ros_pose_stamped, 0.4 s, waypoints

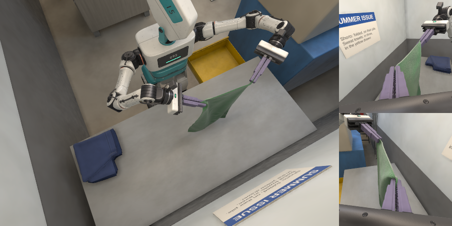R 539 -49 1364, 38 79 -47, 90 -43 0, 3. L 547 207 1391, 47 -82 -31, -87 -50 1, 3. Base. Camera 770 -307 2154, -31 13 -94, 44 90 -2
right_pose: {position: {x: 0.5390, y: -0.0491, z: 1.3635}, orientation: {x: -0.727, y: -0.456, z: -0.434, w: 0.274}}
right_gripper: {position: 0.0031}
left_pose: {position: {x: 0.5475, y: 0.2066, z: 1.3913}, orientation: {x: 0.702, y: -0.403, z: 0.507, w: 0.296}}
left_gripper: {position: 0.0028}
base: {forward: 0.0000, left: 0.0000, turn_left: 0.000}

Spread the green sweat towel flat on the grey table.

right_pose: {position: {x: 0.5368, y: -0.0654, z: 1.3815}, orientation: {x: -0.730, y: -0.462, z: -0.423, w: 0.273}}
right_gripper: {position: 0.0000}
left_pose: {position: {x: 0.5491, y: 0.1980, z: 1.3900}, orientation: {x: 0.682, y: -0.433, z: 0.497, w: 0.318}}
left_gripper: {position: 0.0000}
